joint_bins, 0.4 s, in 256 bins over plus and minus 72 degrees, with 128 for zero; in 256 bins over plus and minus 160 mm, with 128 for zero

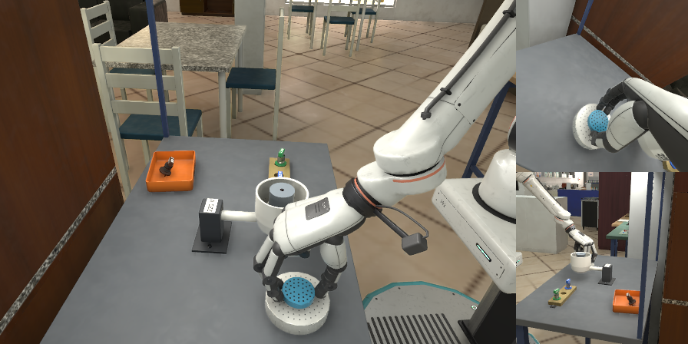R joints -24 14 125 -71 23 84, 581 181 53, -1 0 -100, 99 -12 -1, 52, tips 22 30 177, 34 104 178, 9 104 178, -14 57 89, -30 57 81. Torso joints 493. Base. Camera 700 584 563, -8 -83 -55, -100 8 3

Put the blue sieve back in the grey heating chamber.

128 127 128 131 129 125 70 128 128 128 128 127 127 128 128 128 128 129 124 127 129 125 128 128 128 128
